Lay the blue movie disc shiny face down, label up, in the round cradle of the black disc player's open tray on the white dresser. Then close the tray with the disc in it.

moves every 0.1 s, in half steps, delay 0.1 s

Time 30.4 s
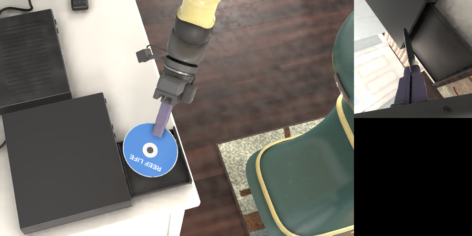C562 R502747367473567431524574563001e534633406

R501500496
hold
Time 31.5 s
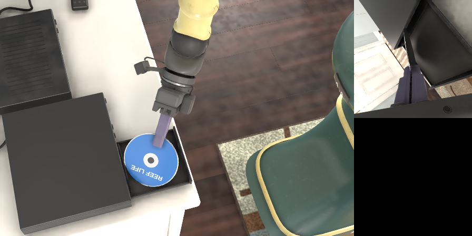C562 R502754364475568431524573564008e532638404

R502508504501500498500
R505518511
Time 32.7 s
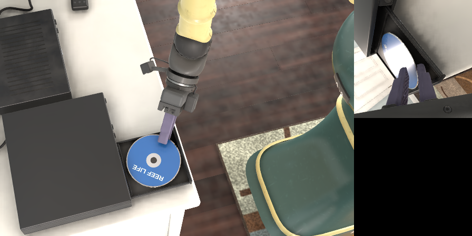C562 R506767373477573436525568569016e529648408

R505488513
R506482516
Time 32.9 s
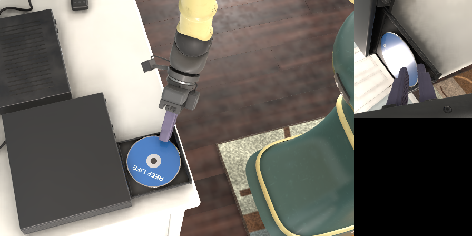C562 R506766375477573436526568569016e529647409

R507480514
R507482512e512470501
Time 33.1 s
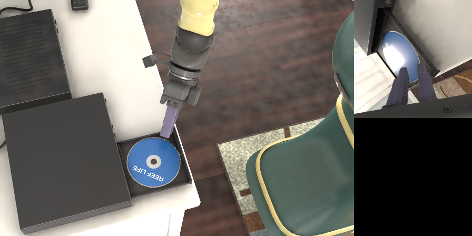C562 R507764377477573436526568569016e530645410

R503490507e508478496
hold
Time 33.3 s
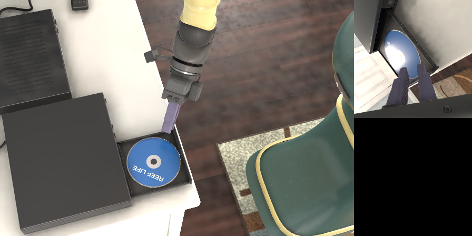C562 R507762378477573436526568569016e531643410

hold
hold
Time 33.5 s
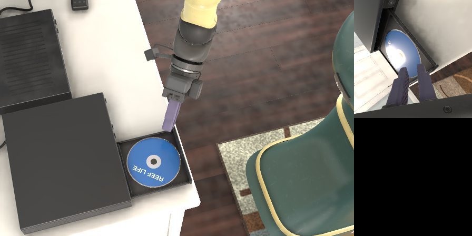C562 R507761378477573436526568569016e531642410

R511504502499504502496
R524506504496508502492
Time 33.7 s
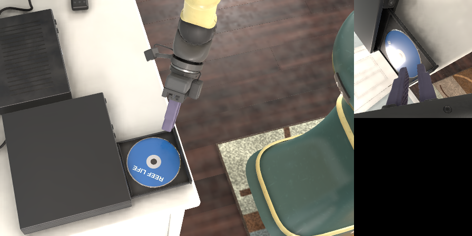C562 R508761378477573436526568569016e531642410

R535506505493514503500
R542508506493516503495
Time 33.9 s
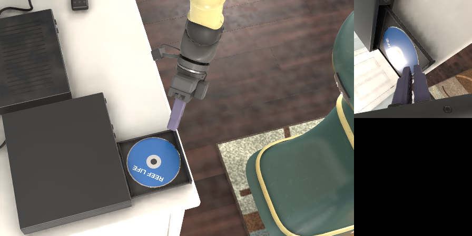C562 R511762379474572436528569566005e531643411

R539512502493516503500
R530514499495516504500
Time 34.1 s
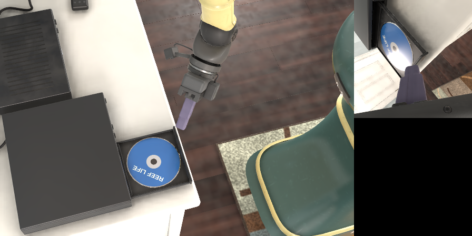C562 R516763380469570436531571563000e530644414

R519520493497514501500
R511526488498514499500
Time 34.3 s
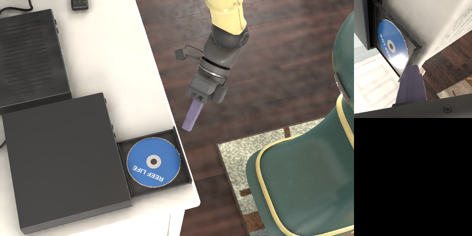C562 R519764379464569437534573560000e530647415

R506528487500514500500
R502526487500514500500
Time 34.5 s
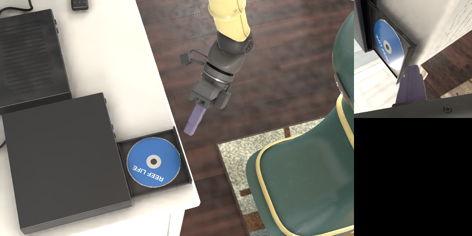C562 R519767378461569438538573557000e529650415

R493522486500514500500
R480518484502516501500
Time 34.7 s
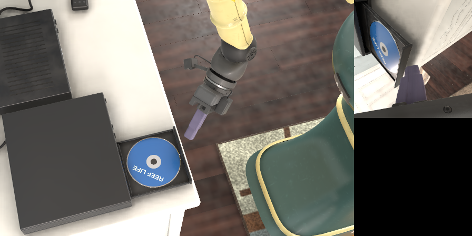C562 R519770376458569441541573555000e528654414

R460510480502516501500
R442504478500516500500
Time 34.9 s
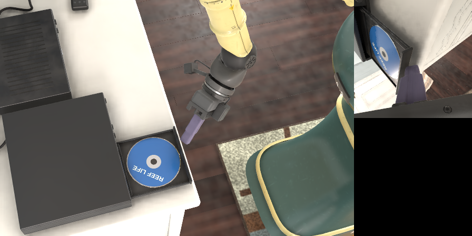C562 R517771374454569444544573553000e527656411

R433502474500518500500
R430502475500520500500e502482458
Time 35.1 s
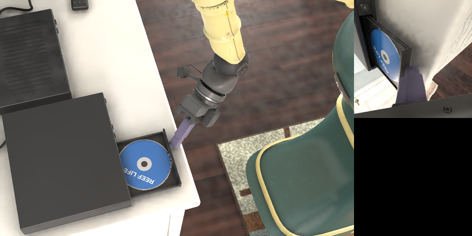C562 R510771372451569447547573550000e526655409

R431502473500520500500e502484461
R431504473502518501500e502486465
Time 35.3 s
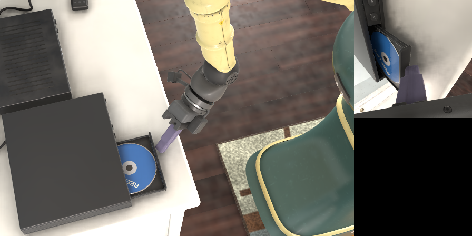C562 R504771370448569449550573547000e526655404

R435502478502516501500e502488468
R444502479500516500500e503488471
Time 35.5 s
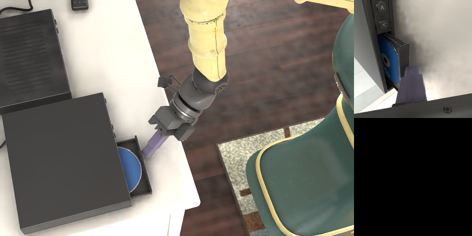C562 R494771366443569454554573543000e526654400

R458502484499512502500
R471502490499508502500
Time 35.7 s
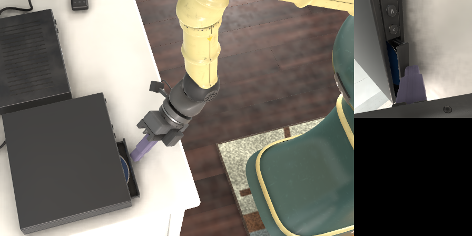C562 R489771364441569457556573540000e526654397

R482502495
R485502497
